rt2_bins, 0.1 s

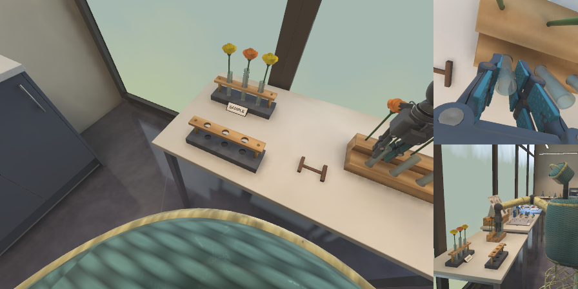R 658 -311 115, 0 -1 -100, -8 -100 1, 21. Camera 119 30 601, 57 25 -79, 41 -91 0

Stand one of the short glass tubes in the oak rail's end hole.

0 128 128 131 128 128 128 255
